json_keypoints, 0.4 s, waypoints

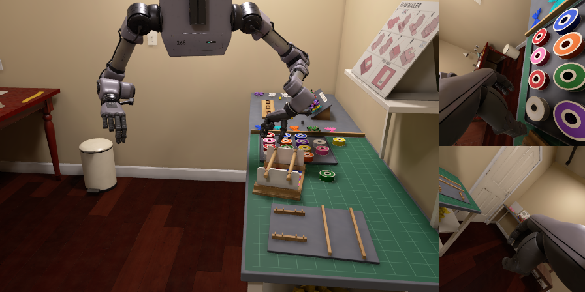R 410 -310 217, 42 0 -91, 88 25 41, 30, tips 15 24 124, 22 69 125, 5 69 126, -11 40 66, -27 38 59. L 186 302 99, 19 -34 -92, 87 50 0, 73, tips 15 -3 125, 24 -90 126, 5 -91 125, -11 -40 66, -27 -38 59. Base. Camera 1628 -179 670, -91 16 -38, 17 99 0
{"right": {"points": [358.9, -309.9, 325.7, 387.9, -316.0, 206.8, 431.3, -303.4, 227.1], "thumb": [14.7, 24.5, 124.0], "index": [22.5, 69.3, 125.4], "middle": [5.0, 68.9, 125.7], "ring": [-11.3, 40.2, 65.6], "little": [-27.1, 37.7, 59.3]}, "left": {"points": [162.9, 343.2, 209.7, 226.0, 325.4, 99.0, 145.5, 279.2, 99.4], "thumb": [14.7, -2.7, 124.7], "index": [24.5, -90.3, 125.6], "middle": [5.0, -90.7, 125.4], "ring": [-11.3, -39.9, 65.8], "little": [-27.1, -38.1, 59.1]}, "base": [0.0, 0.0, 0.000]}

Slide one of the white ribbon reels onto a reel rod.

{"right": {"points": [359.1, -310.2, 325.9, 388.1, -316.3, 207.0, 431.6, -303.7, 227.3], "thumb": [14.8, 24.1, 124.8], "index": [22.9, 68.9, 125.4], "ring": [-11.5, 40.3, 65.0], "little": [-27.3, 37.7, 59.4]}, "left": {"points": [164.1, 343.7, 158.8, 227.9, 326.3, 48.4, 147.2, 280.0, 48.3], "thumb": [14.8, -2.7, 124.8], "index": [24.6, -89.9, 125.5], "middle": [5.0, -89.8, 125.4], "ring": [-11.6, -40.1, 65.1], "little": [-27.5, -38.0, 59.2]}}
